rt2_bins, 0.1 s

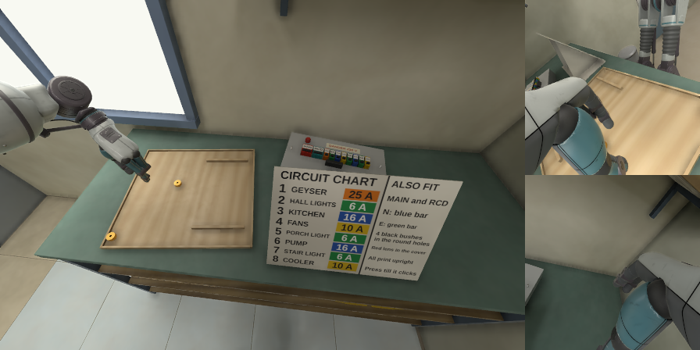R 468 -546 412, 0 0 -100, 87 -49 0, 119, tips 21 -14 152, 30 130 154, 6 130 155. L 577 427 121, -1 0 -100, 38 92 -1, 32, tips 21 -22 153, 22 -94 155, 9 -54 93. Base. Head 3 52. Camera 195 5 624, 62 3 -78, 5 -100 0

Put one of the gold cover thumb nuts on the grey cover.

0 128 128 128 128 128 128 0 128 128 128 128 128 128 128 128 128 137 110 117 127 127 138 187 128 128 128 128 128 128 128 128 128 128 128 128 128 128
